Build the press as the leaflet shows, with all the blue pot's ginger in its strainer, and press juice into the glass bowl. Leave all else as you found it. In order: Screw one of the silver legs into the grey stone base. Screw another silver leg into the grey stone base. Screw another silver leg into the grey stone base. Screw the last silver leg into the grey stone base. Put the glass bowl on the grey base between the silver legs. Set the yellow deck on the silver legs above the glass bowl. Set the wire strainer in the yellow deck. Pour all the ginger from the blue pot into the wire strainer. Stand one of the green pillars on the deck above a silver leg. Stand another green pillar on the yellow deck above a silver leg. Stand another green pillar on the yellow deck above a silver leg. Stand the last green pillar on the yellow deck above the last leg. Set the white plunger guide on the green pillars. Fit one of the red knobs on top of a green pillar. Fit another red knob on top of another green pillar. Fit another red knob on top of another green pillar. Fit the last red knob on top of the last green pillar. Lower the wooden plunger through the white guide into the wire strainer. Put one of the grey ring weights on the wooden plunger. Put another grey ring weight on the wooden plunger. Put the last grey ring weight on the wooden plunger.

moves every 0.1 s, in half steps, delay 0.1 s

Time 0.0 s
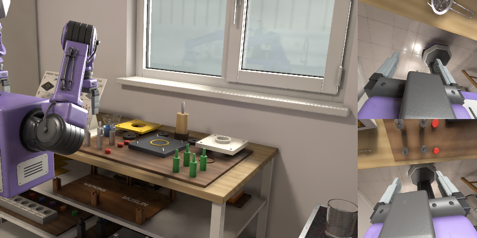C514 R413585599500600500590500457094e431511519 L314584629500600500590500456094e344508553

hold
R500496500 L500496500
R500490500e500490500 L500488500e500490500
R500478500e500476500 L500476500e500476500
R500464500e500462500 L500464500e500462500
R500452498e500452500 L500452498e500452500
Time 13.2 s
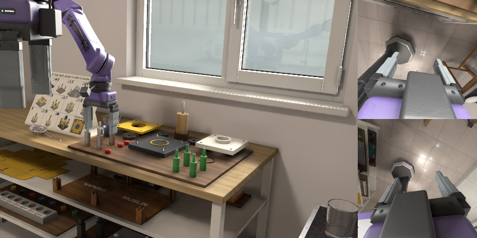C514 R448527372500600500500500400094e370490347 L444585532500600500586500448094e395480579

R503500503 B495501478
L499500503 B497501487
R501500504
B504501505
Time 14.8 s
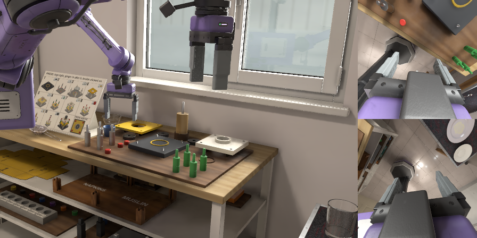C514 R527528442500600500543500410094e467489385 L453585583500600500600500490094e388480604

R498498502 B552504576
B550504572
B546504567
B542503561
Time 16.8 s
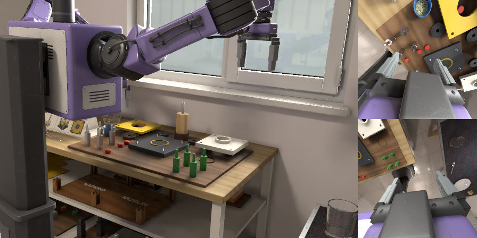C514 R563527525500600500575500434094e530490450 L439585627500600500595500532094e372480621

L494538490500442500500e534490496
L494550487500422500460e547490494
L493558484500410500460e560488492
L491558483500408500460e582478478
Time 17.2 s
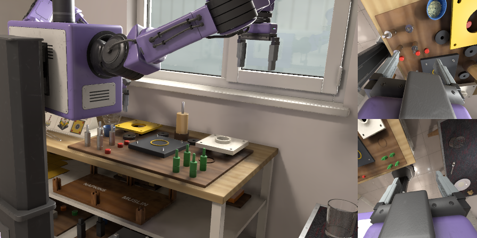C514 R563528525500600500575500434094e530490450 L438593625500600500575500566064e379478620

L492550486500420500476e589472470
L494538490502436501500e583476467
L499522495503460499500e553484475
Le526492487
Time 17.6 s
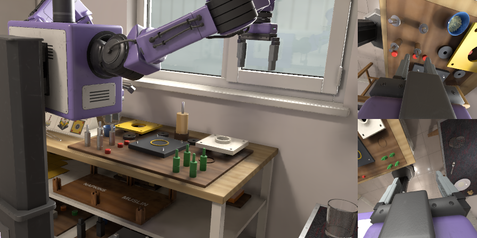C514 R563528525500600500575500434094e530490450 L437600623500600500543500590040e393474615

hold
hold
hold
hold
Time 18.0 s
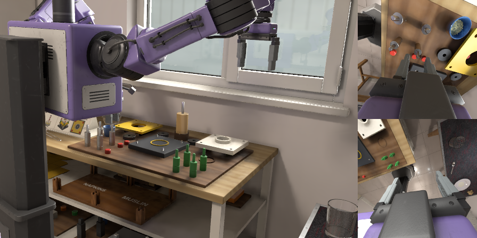C514 R563527525500600500575500434094e530490450 L437600623500600501541499591040e394474615

hold
L499516502e519506499
L496536502497500501500e539514499
L496558502e561524498
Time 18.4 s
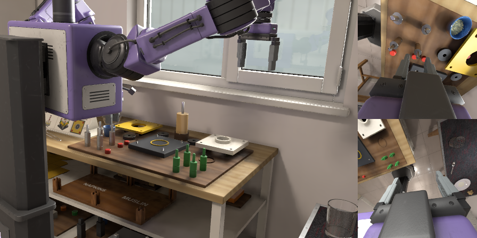C514 R563527525500600500575500434094e530490450 L437602623500600500541500591040e396475615

L497568501e574532496
L500566500500502500500e572534495
L498556499e560532495
L500538500e539522497
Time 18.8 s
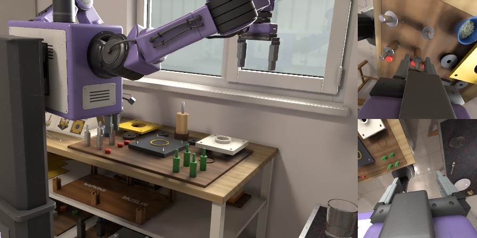C514 R563528525500600500575500434094e530489450 L437613623499600499541501591040e407480614

hold
hold
L500500500501500498460
hold
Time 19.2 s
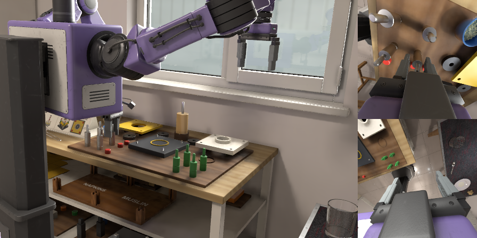C514 R563528525500600500575500434094e531489450 L437616623500600500541501591032e410482614

L500500500500500500500
hold
hold
hold
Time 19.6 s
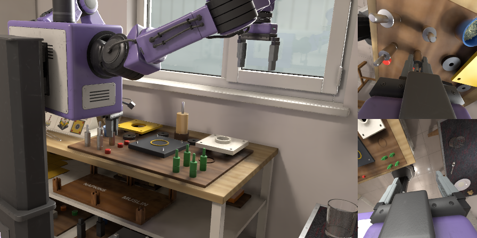C514 R563528525500600500575500434094e530489450 L437616623500600500541501591024e410482614

L500478500
L509456500
L542444499
L581446500
L613456500
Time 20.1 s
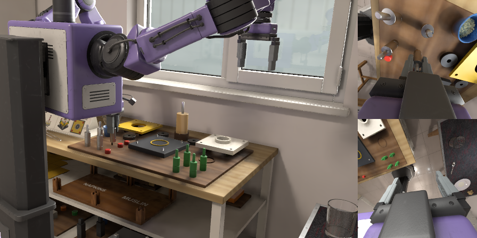C514 R563527525500600500575500434094e531489450 L440609623500600500541500591024e408478612

L632466502e551516479
L642474500e560526479
L646476498e562536480
L644478497e560544484
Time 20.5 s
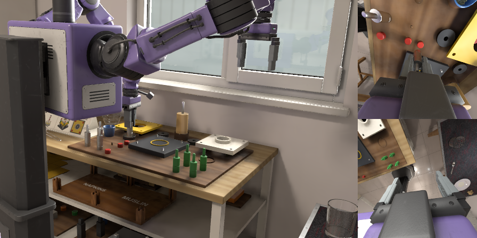C514 R563528525500600500575500434094e530489450 L462604623499600500541501591024e417481609

L643478499e561550482
L643476499e564558481
L645476500e563566478
L641478499
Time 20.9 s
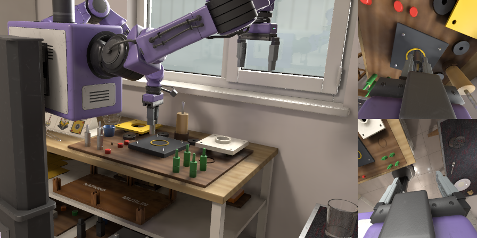C514 R563527525500600500575500434094e530490450 L486600623499600499541501591024e427491605

L635478501
L613482500
L588486499
L551492499
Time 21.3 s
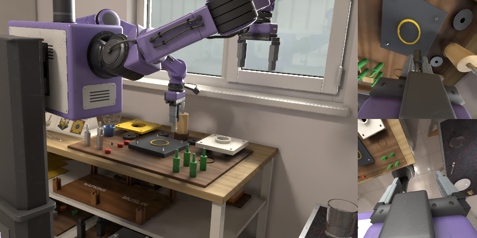C514 R563528525500600500575500434094e530490450 L507596623499600499541501591024e437504600

hold
L506498501
hold
hold
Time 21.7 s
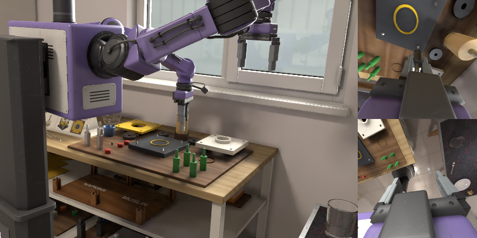C514 R563528525500600500575500434094e530490450 L512596623500600500541501591024e439507599

hold
hold
L502516501
L501534503
L502548501
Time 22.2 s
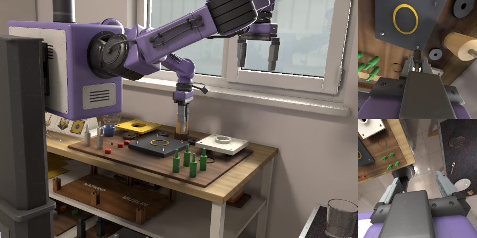C514 R563528525500600500575500434094e530490450 L512598623500600499541501591024e439510599

L501550503
L502544501
L500534500
L500526500
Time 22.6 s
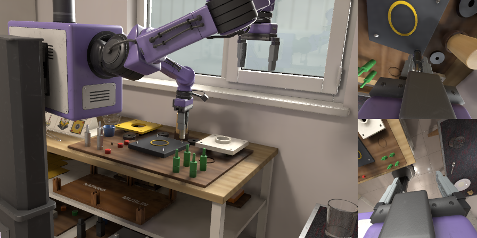C514 R563528525500600500575500434094e530490450 L512606624499600499541501591024e440516598

L498520499
L500512500
hold
hold
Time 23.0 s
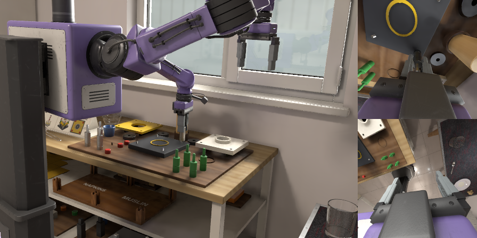C514 R562527525500600500575500434094e530489450 L512607624500600500541500591024e441517598

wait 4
L500508500
hold
L501508498
hold
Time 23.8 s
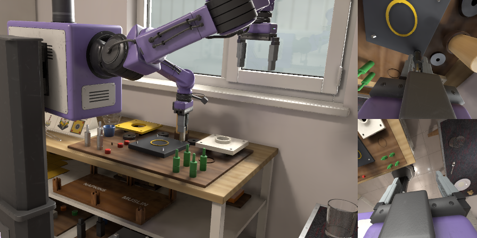C514 R563527525500600500575500434094e530490450 L512607624500600500541500591024e441518598

L498506496
L497506498
L497508501
hold
hold
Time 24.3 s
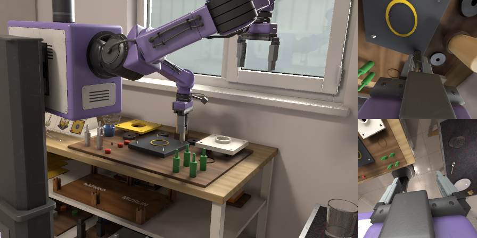C514 R563527525500600500575500434094e530490450 L512607624500600500541500591024e440517598

L499506502
hold
L501508503
hold
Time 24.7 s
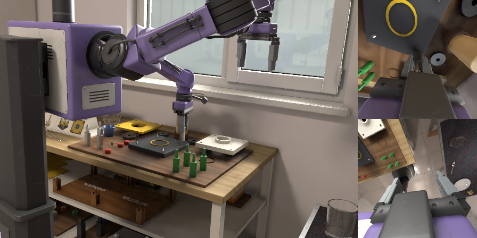C514 R563527525500600500575500434094e530490450 L512607624500600499541501591024e440517598

L503506502
L503506499
hold
L503508499
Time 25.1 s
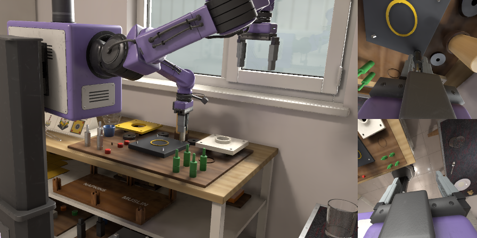C514 R562527525500600500575500434094e530490450 L512607624499600500541501591024e441518598

L504508498
L502506497
L500506496
hold
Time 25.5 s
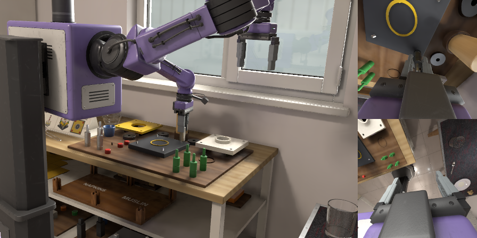C514 R562527525500600500575500434094e531490450 L512607624499600500541500591024e441518598

L499508495
hold
L496506495
hold
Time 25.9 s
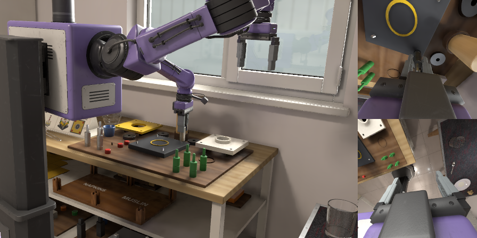C514 R562527525500600500575500434094e530489450 L512607623500600501541499591024e441516598

L495508497
L500504500
L501502498500500500500
L501502498
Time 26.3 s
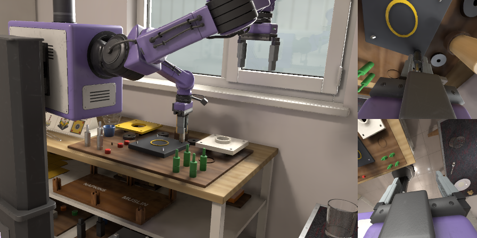C514 R563528525500600500575500434094e530490450 L512608623500600500541500591024e441517598

L500504500503500499500
L500506500
L500508500
L500508500503500499500
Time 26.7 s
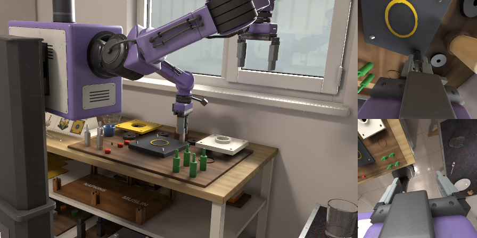C514 R563527525500600500575500434094e530489450 L512609623500600501541500591024e441517598

L500510500
L500512500501500498500
hold
L500510500
L500508500497500501500
hold
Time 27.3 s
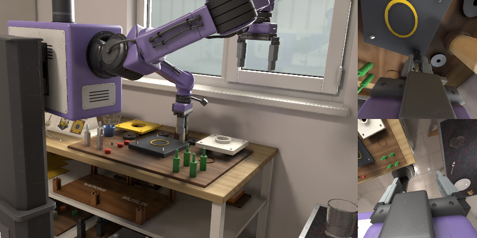C514 R563527525500600500575500434094e530490450 L512609623500600501541499591024e441518598

L502500501500500500500
hold
hold
hold
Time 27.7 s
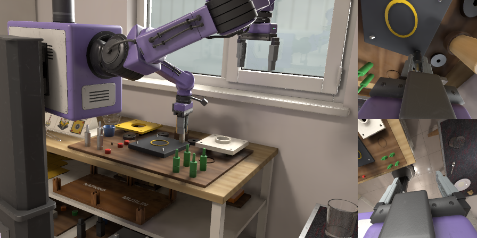C514 R563527525500600500575500434094e530490450 L512609623500600501541499591024e441517598

hold
L500502500500548500500
L500502500500596500500
L500502500500632500500
L500502500500644500500
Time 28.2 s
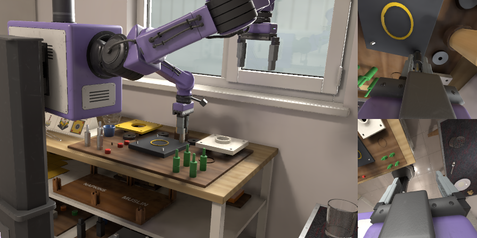C514 R563527525500600500575500434094e530489450 L512609623500600501568499574024e440518599

L500502500500648500500
Re500500500 L497502501500650500500e486510520
L497502501500650500500
L497502501500650500500
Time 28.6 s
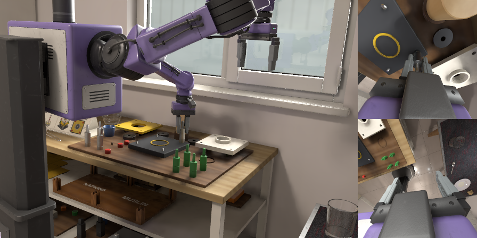C514 R563528525500600500575500434094e530490450 L512609623501600501600499498024e438519602

L497502501500650500500
L497502501500650500500
L497502501500650500500
L496502502500650500500
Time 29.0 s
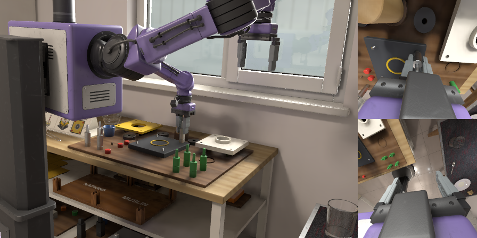C514 R563528525500600500575500434094e530489450 L512609623501600500564500423024e437520604

L496502502500650500500e492522514
L496502502500650500500
L496502502500650500500
L496502502500650500500
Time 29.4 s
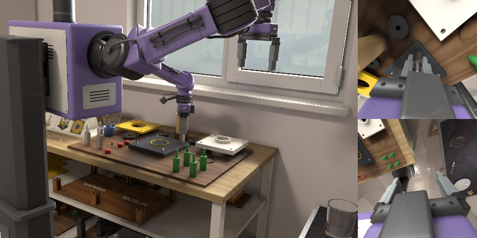C514 R563528525500600500575500434094e531489450 L512609623501600500483500401024e436523605

L498502503500648500500
L497504505500648500500
L497504505500650500500e498520503
L497504505500650500500
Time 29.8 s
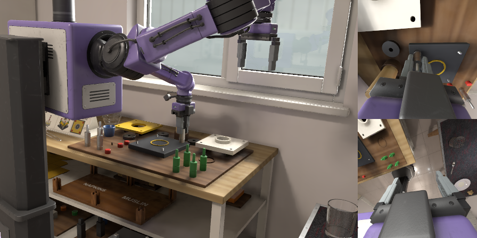C514 R563528525500600500575500434094e531489450 L512609623500600499415500448024e435525606

L497504505500650500500
L500504504500650500500e495518501
L500504504500650500500
L500504504500650500500
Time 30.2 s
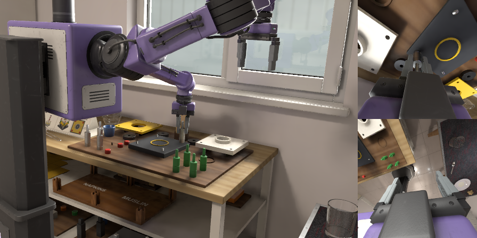C514 R563527525500600500575500434094e530489450 L512609623500600500405500531024e434528606

L500504504500650500500
L500504504500642500500
L500504504500602500500e496512502
L500504504500556500510
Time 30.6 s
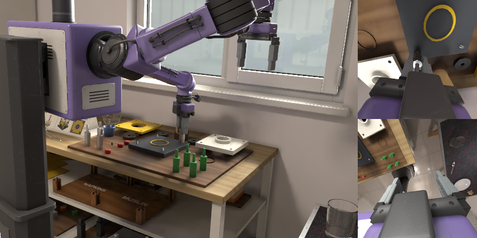C514 R563527525500600500575500434094e530489450 L512609623499600500459500591024e434529606

L501504503500520500509
hold
hold
hold
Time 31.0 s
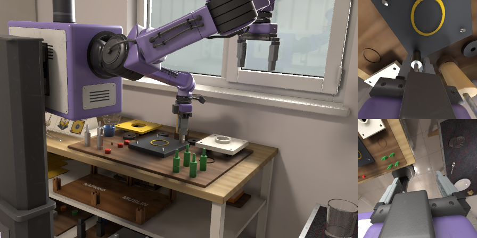C514 R563528526500600500575500434094e530489450 L512610624499600500473500596033e434530606

L498498499
hold
hold
hold
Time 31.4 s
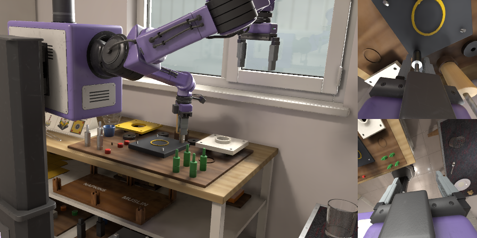C514 R563527525500600500575500434094e530489450 L512609624499600500473500596033e434530607

hold
hold
L500500500500452500500
L499500502500406500500
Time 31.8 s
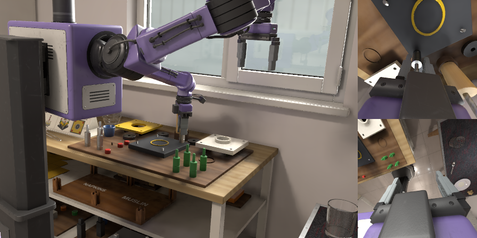C514 R563528525500600500575500434094e530489450 L512609624499600500468500595033e434530607

L499500502500368500500
L499500502500356500500e505492499
L500500500500352500500
L500498500502350501500
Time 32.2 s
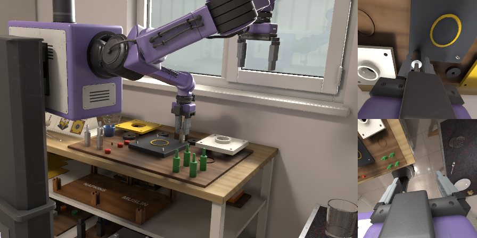C514 R563528525500600500575500434094e530490450 L512610624500600500411500545033e434528606

L500498500500350500500
L497500501500350500500e503492502
L497500501500350500500
L497500501500350500500
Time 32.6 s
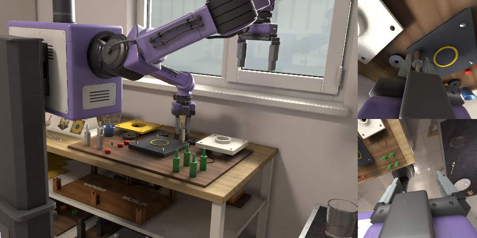C514 R563528525500600500575500434094e530490450 L512610624500600500408500461033e435526606

L498498499500352500500
L498500499499352502500
L500498500499350502500e507492492
L500500500500350500500
